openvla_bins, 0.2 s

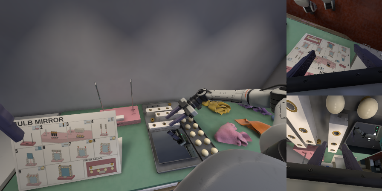R 172 166 654, -70 65 30, 16 54 -83, 51. L -329 107 179, 0 84 55, -80 33 -51, 128. Base. Head -37 33. Camera 567, 0 -84 -55

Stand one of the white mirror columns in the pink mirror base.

120 136 133 126 128 128 102 128 128 128 128 128 128 255 128 128 128 128 128
